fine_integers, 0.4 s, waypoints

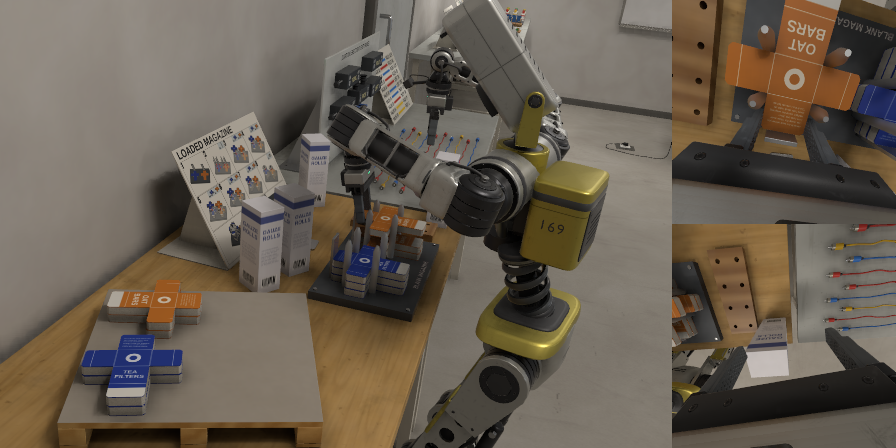R 410 -429 243, 0 0 -100, 40 -92 0, 110. L 422 -93 106, -20 -5 -98, -26 97 0, 56. Base. Camera -298 1323 771, 45 -80 -40, -85 -52 9
40986,-42923,24313,30744,6460,7,10965,42172,-9280,10624,3856,-29045,354,5554,0,0,0

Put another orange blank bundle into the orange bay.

40974,-42911,24323,30744,6460,8,10869,42189,-9271,7731,3803,-29049,329,4154,1,3,3
